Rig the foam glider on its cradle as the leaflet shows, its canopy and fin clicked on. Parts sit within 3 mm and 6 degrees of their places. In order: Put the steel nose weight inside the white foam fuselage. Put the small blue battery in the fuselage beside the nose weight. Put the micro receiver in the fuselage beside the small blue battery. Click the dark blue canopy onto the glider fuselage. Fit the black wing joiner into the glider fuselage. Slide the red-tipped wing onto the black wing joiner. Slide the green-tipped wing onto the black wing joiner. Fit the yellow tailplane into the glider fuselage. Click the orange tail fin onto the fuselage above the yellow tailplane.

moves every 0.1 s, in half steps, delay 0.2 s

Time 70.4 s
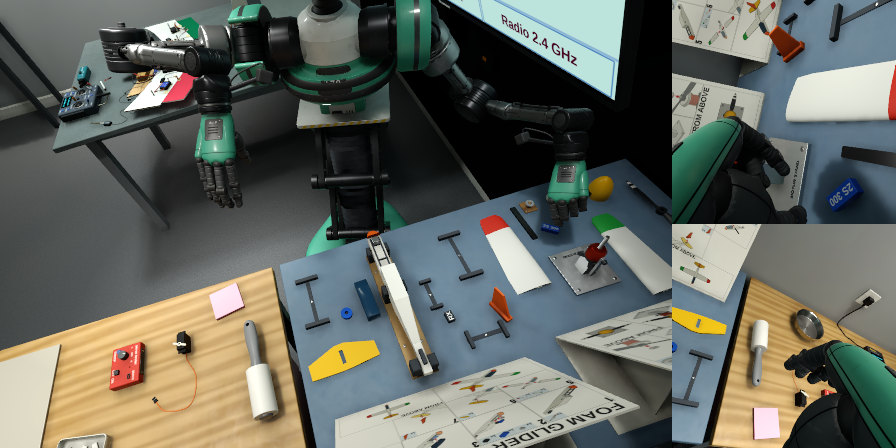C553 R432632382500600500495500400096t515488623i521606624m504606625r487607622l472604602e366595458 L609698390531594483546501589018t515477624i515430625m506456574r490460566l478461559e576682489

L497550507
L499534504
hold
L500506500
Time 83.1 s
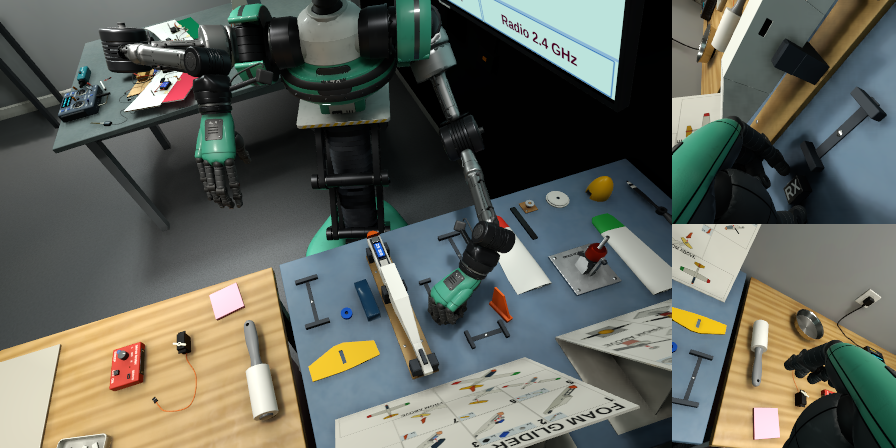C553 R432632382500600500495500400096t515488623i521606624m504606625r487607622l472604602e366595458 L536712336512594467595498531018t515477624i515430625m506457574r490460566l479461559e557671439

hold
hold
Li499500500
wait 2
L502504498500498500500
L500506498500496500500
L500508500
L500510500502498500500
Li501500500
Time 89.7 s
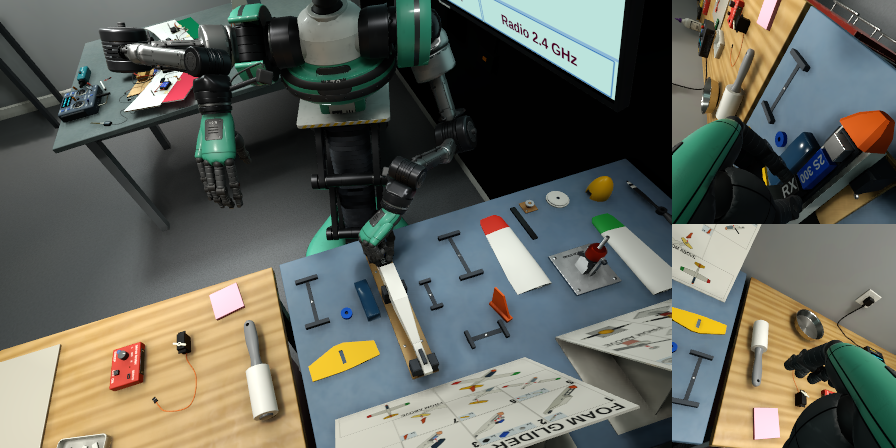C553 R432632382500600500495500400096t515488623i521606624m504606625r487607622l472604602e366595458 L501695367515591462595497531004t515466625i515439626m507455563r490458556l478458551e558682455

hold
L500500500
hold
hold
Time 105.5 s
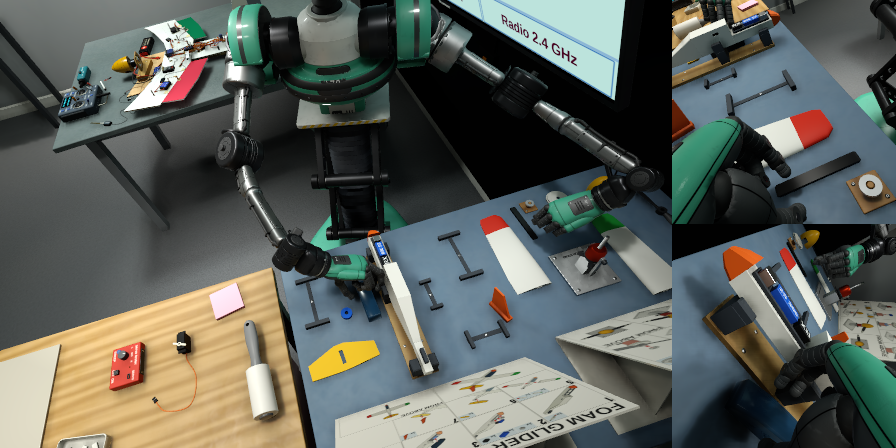C553 R486705353522593471594488533048t515516624i524578625m503580626r490540566l478539559e416655429 L603703392490594532596500528015t515475625i515432626m507456574r490460566l478461559e591650450

Rt502532491i498485497m501486496r500500497l501501498
Rt500498501i500501501m501501501r500500501l500500501
Rt499487502i501506501l500500501
Rm500509503r500500502
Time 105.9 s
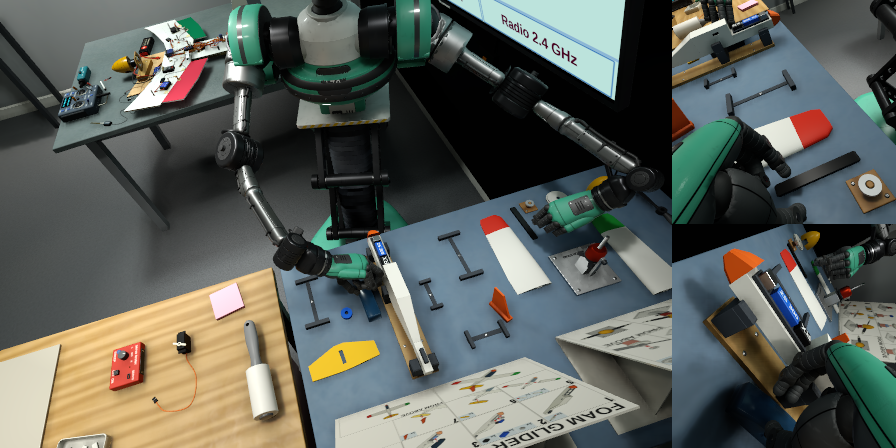C553 R486705354522593471594488533016t516537621i523567624m506569623r490540564l479539558e416655429 L603703392490594532596500528015t515475625i515432626m507456574r490460566l478461559e591650450

Ri500503500m500506501
Rm500505500
hold
R500494502t500499500i500501500m500503500
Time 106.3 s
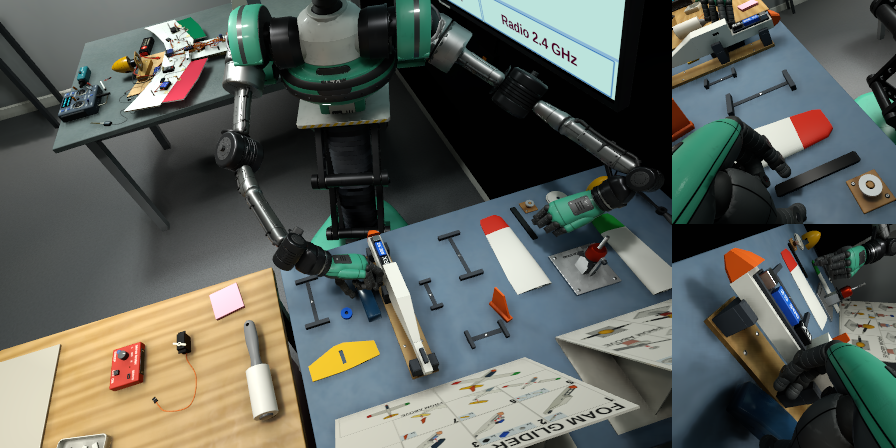C553 R486705354522593471594489533043t515518624i524576625m506577626r490540566l479539559e416655429 L603703392490594532596500528015t515475625i515432626m507456574r490460566l478461559e591650450

R500476502
R498452500
R496430499
R495420497m500499499
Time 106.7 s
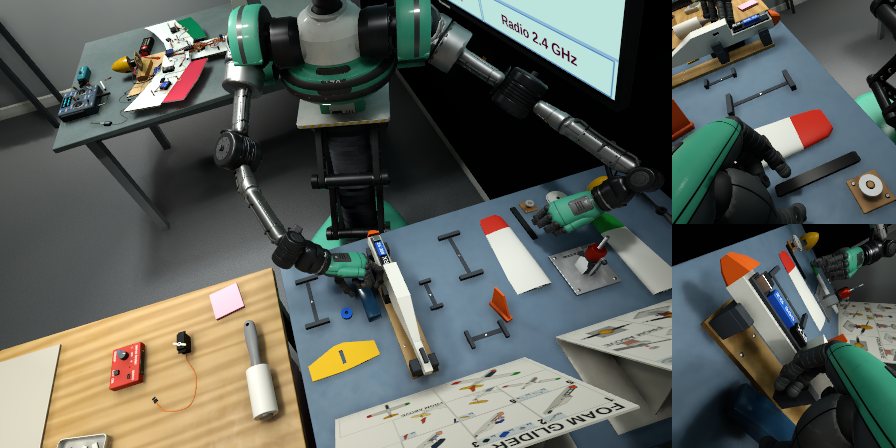C553 R486701354522593471593489534046t515518624i524577625m506580626r490540566l479539559e414654429 L603703392490594533596500528015t515475625i515432626m507456574r490460566l478461559e591650450

R508422490m500498499
R524436479
R548464466m500498500
R562490456
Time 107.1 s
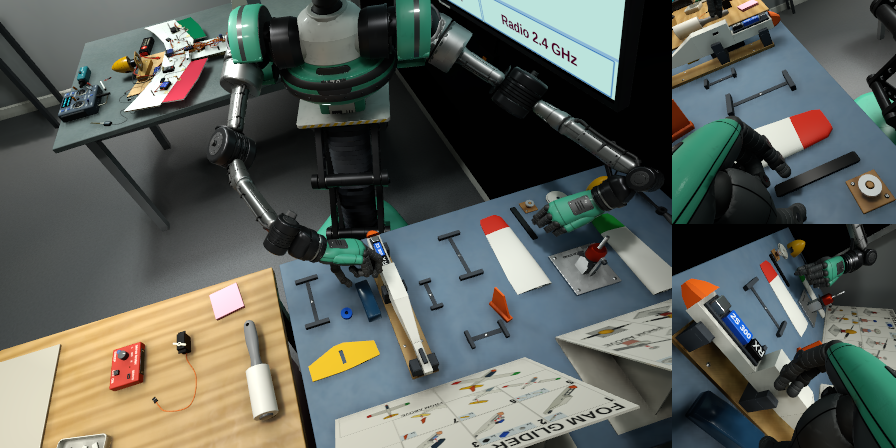C553 R487686352522593471594489533045t515517624i524577625m506578625r490540566l479539559e415648426 L603703392490594532596500528015t515475625i515432626m507456574r490460566l478461559e591650450

R561510461
R547516472500500500500
R523512485
hold
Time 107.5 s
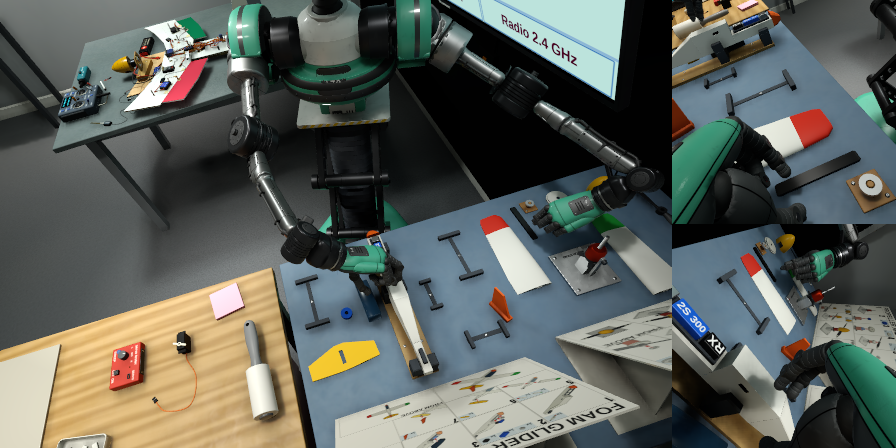C553 R498686344522593472593488533045t515517624i524577625m506577625r490540566l479539559e436637423 L603703392490594533596500528015t515475625i515432626m507456574r490460566l478461559e591650450

R498500498
hold
hold
hold
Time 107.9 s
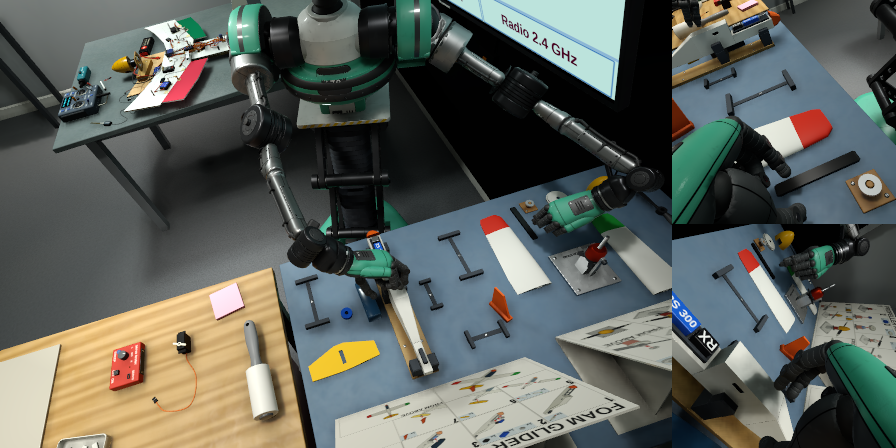C553 R499687344522593471593488533045t515517624i524577625m506577625r490540566l479539559e440635423 L603703392490594532596500528015t515475625i515432626m507456574r490460566l478461559e591650450

Lt500501500i500498500m499501501
Lt500509502i501489502m499500512
Lt500522502i503476502m498491532
Lt500531499i506469499m498462546
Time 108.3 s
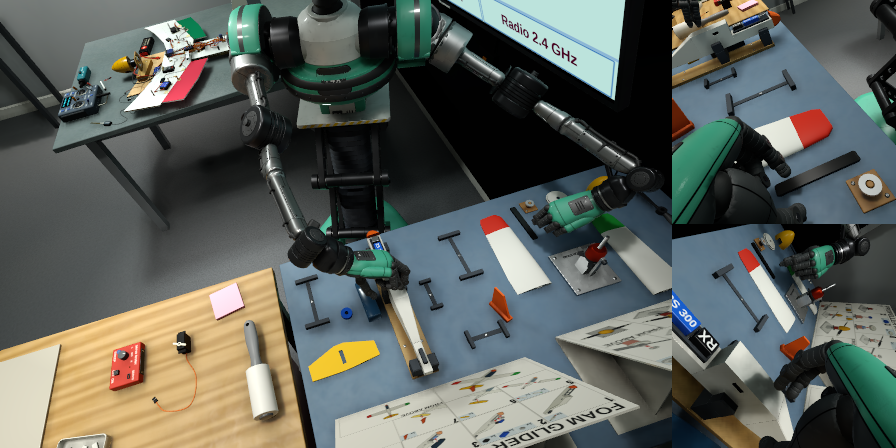C553 R499687344522593471594488533045t515517624i524577625m506577625r490540566l479539559e440635423 L603703392490594532596500528019t515477625i516429627m506457577r490460566l478461559e591650450

Lt500528496i506475496m501440536
Li505486496m502453517
Li503494498m502472502
hold
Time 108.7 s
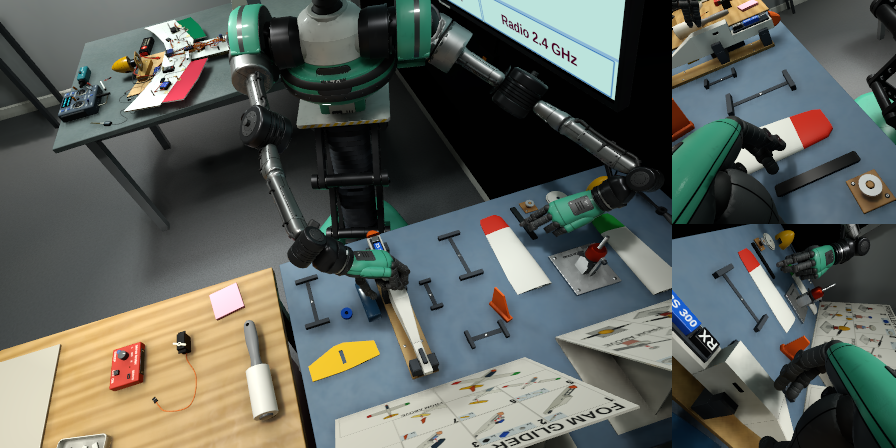C553 R499687344522593471594488533045t515517624i524577625m506577625r490540566l479539559e440635423 L603703392490594532596500528094t515510624i522398626m506404626r490460566l478461559e591650450

Lm500495500
hold
hold
hold
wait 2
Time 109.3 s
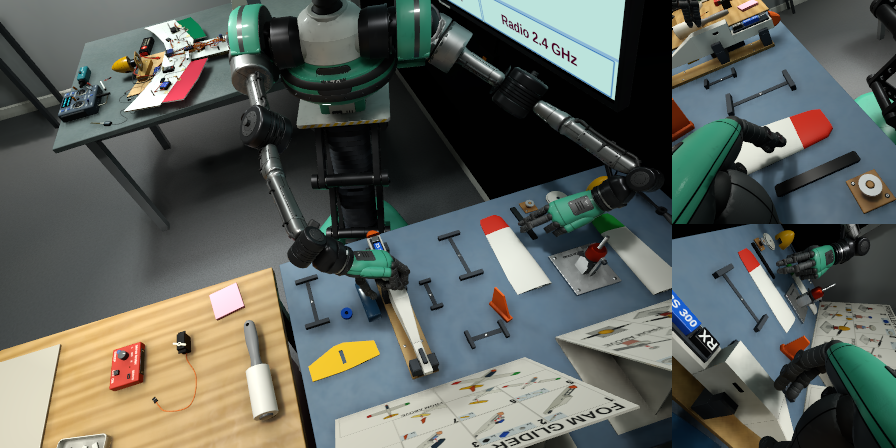C553 R499687344522593471594488533045t515517624i524577625m506577625r490540566l479539559e440635423 L603703392490594532596500528096t515512623i524397625m506394625r490460566l478461559e591650450

R480484502500502500500e445514493 L496476499t500490502i500503500m500504500
R458470507500506498500 L489452498498500498500t500485502i500509500m500510500
R429472515503514493500 L478428494495500497500t500484501i500509500m500512500e525484530
R414476520504522489500 L466418493493500495500t500488500i500507499m500512500e533472532
R395480524503530487500 L446420485491500496500t500489500i500508499m500512500e529472531
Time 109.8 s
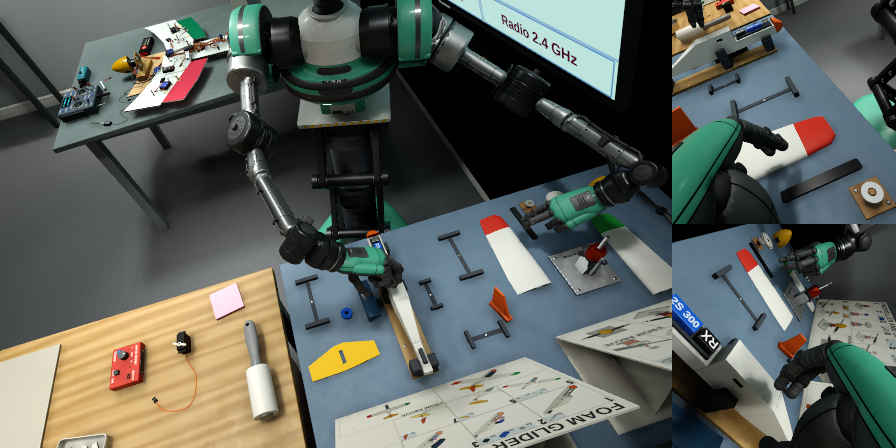C553 R493683345522593470595487529045t515517624i524577625m506577625r490540566l479539559e424640423 L601695391491595531596500527079t515498625i523406626m506403625r490460566l478461559e594649453

R385482528503538483500 L421432475489500494500i500510500m500512500
R379482527502542481500 L401452465487500495500t500493500i500511500m500512500
R377482527502544479500e367520578 L390472461484498493500t500490499i500502500m500503499
R383484526500540482500 L383490459482498493500t500502500i501500500m501500500
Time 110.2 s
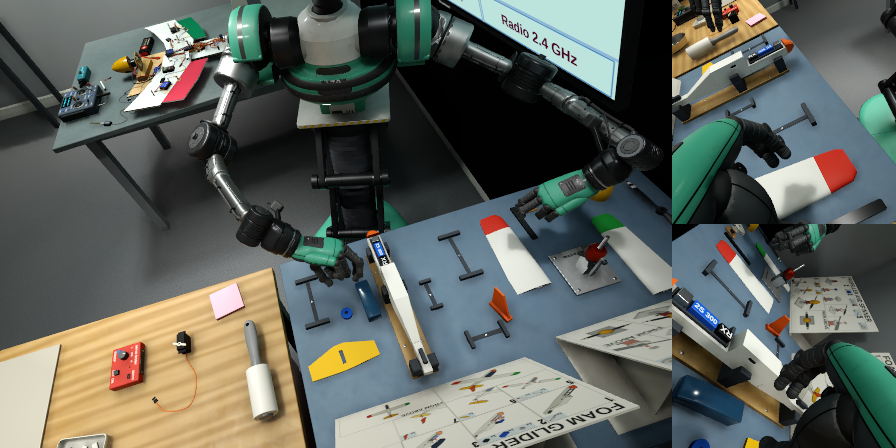C553 R471679350523591466597477504045t515517624i524577625m506577625r490540566l479539559e394649433 L587681386496597524596498527055t515488625i523417626m506418625r490460566l478461559e598646458

R391486525499532486500 L385496458482498491500t500501500i500501500m500501500
R410488521500520492500 L385498458482500491500t502480496i499514499m500513498r500500498l501500499
R431490514499512496500 L385498458480500490500t500499500i500503500m500503500r500500501l501500500
R459494508 L385500456480500490500i501500500r500500501
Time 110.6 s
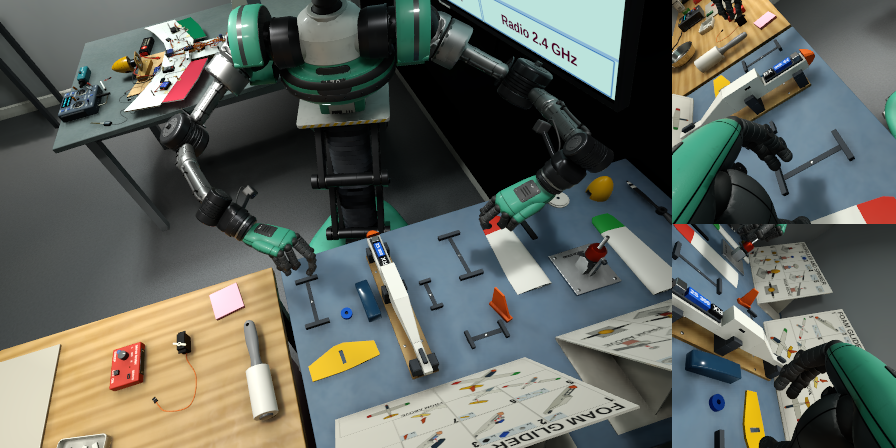C553 R449676355524588460593467482045t515517624i524577625m506577625r490540566l479539559e375650448 L564680378502599512596495528044t515481624i523422626m506423625r490460565l479461559e594650456

L385500456478498490500i501496500l500500501
L385500458480498490500i500499500
L385500458480498490500t500501500
L385498458480500490500
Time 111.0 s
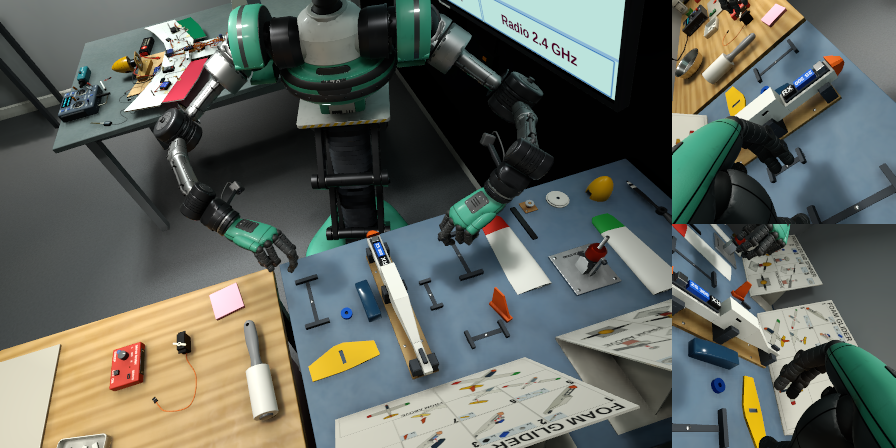C553 R444675356524588459592466481045t515517624i524577625m506577625r490540566l479539559e372649451 L541680369509600498595492530048t515485624i524422625m507422625r490460566l479461560e587654448

L383498459480500490500
L383500459480500492500
L383500459482498491500
L385502456484498491500
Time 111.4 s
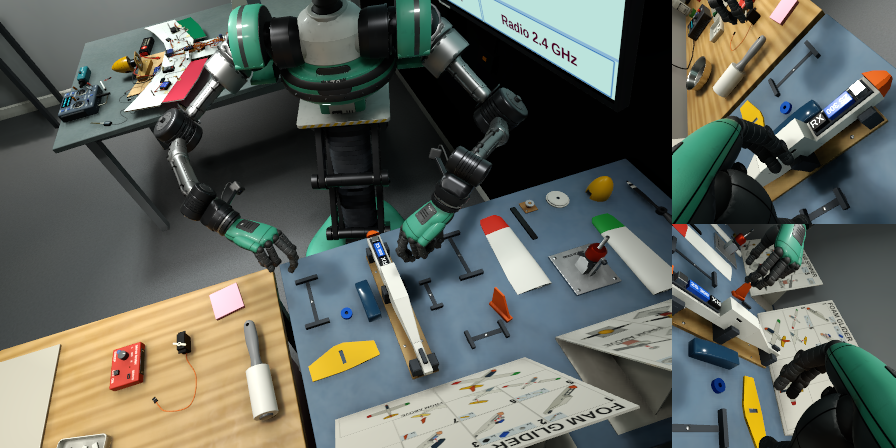C553 R444675356524588459592466481045t515517624i524577625m506577625r490540566l479539559e372649451 L518680360516598485595490531048t515485624i524422625m507422625r490460566l479461560e575657438

L387502456484500491500
L394512461487500495500
L405524466489500496500
L434538475493500495500
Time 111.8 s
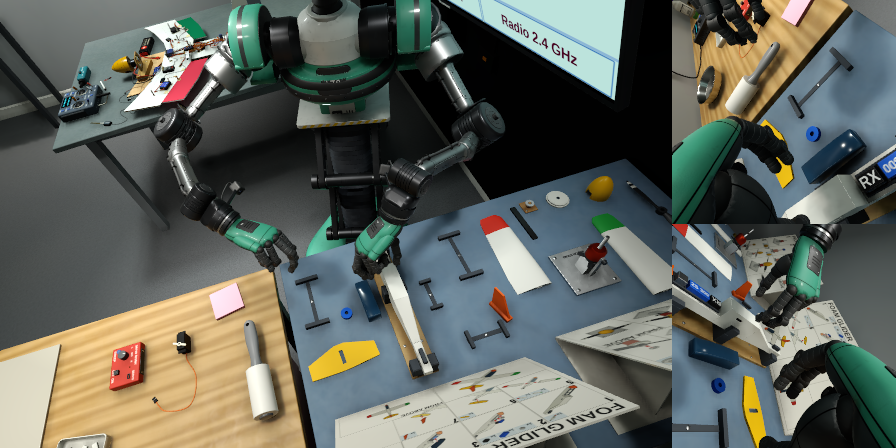C553 R444675356524588459592466481045t515517624i524577625m506577625r490540566l479539559e372649451 L495680352521595475594488532048t515485624i524422625m507422625r490460566l479461560e560657429

L466544485495500497500
L491538494
L500520500498500500500
hold
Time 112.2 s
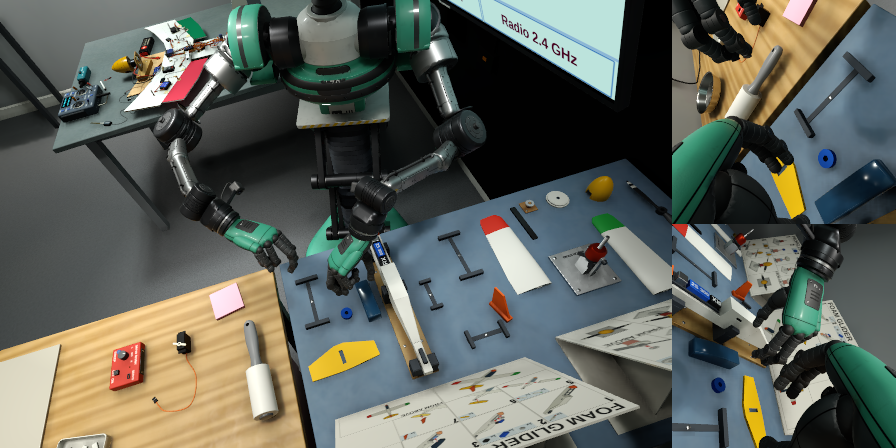C553 R444675356524588459592466481045t515517624i524577625m506577625r490540566l479539559e372649451 L485688348523593472593487533048t515485624i524422625m507422625r490460566l479461560e552658427

hold
hold
hold
L502500500
L502502500
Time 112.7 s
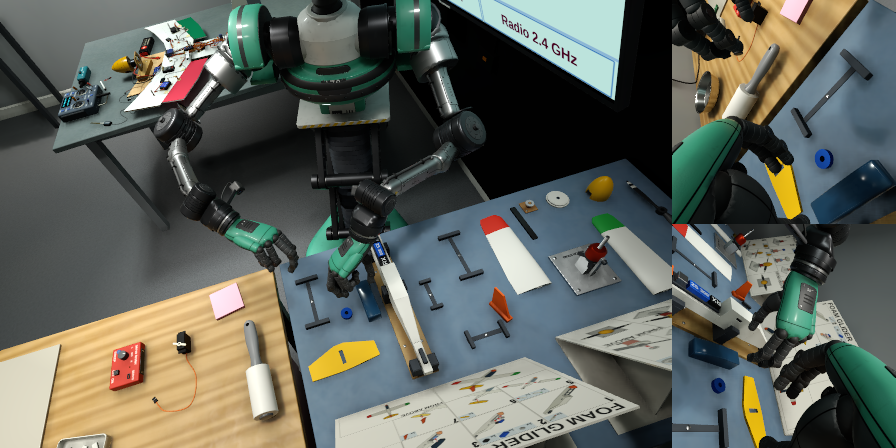C553 R444675356524588459592466481045t515517624i524577625m506577625r490540566l479539559e372649451 L485688348523593471594487533048t515485624i524422625m507422625r490460566l479461560e552659427

hold
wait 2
L506514509
L512530518500498500500
L517548523
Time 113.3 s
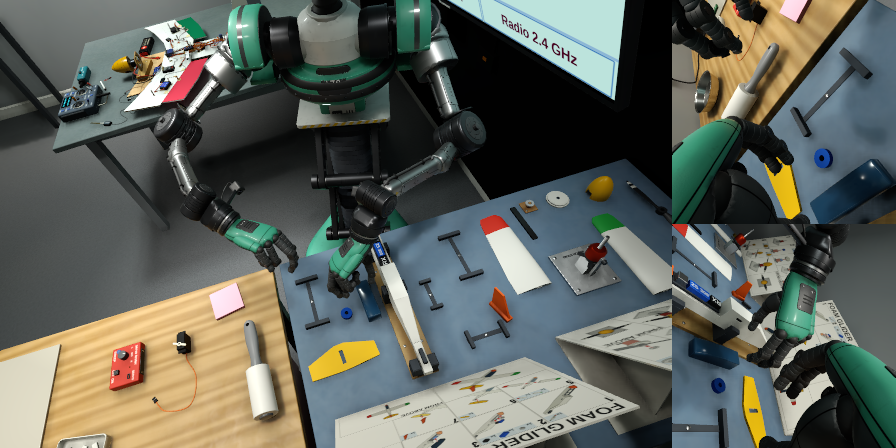C553 R444675356524588459592466481045t515517624i524577625m506577625r490540566l479539559e372649451 L486689348523593471594487533048t515485624i524422625m507422625r490460566l479461560e553659428

L514552520500498500500
L509558512
L501556504
L498548500
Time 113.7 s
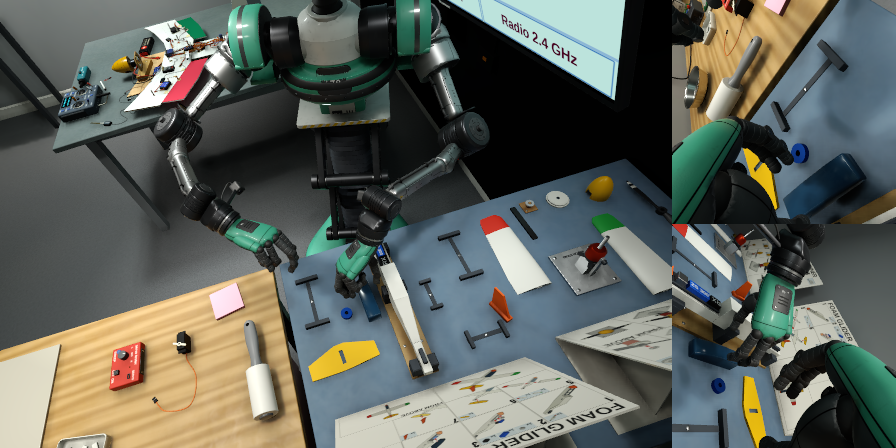C553 R444675356524588459592466481045t515517624i524577625m506577625r490540566l479539559e372649451 L489700352523593472593487534048t515485624i524422625m507422625r490460566l479461560e556664432

L498536500
L500526500
L500520502
L500512502
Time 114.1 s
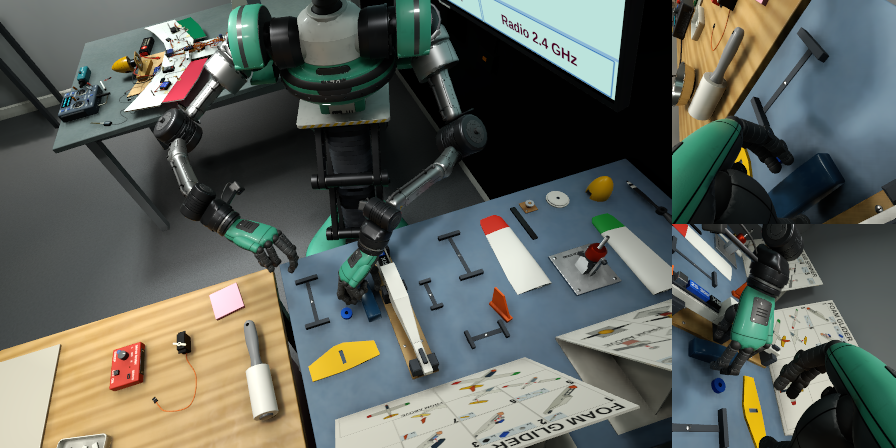C553 R444675356524588459592466481045t515517624i524577625m506577625r490540566l479539559e372649451 L488708352523593472593487534048t515485624i524422625m507422625r490460566l479461560e555666434

hold
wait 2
L502502500500500502500t500495500i500505500m500505500
L502506500
L502506500t500495500i500505500m500505500
